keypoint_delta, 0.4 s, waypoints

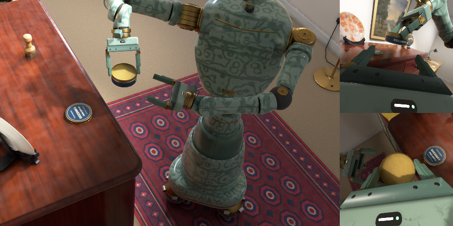R -76 1130 1223, 12 76 -64, -98 -1 -19, 91. L 32 1187 1207, -96 -22 18, 18 1 98, 110. Camera 1280, 6 74 67, 100 -8 0

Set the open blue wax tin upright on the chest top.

R413527514472500484489501513 L517504497501500501500501501
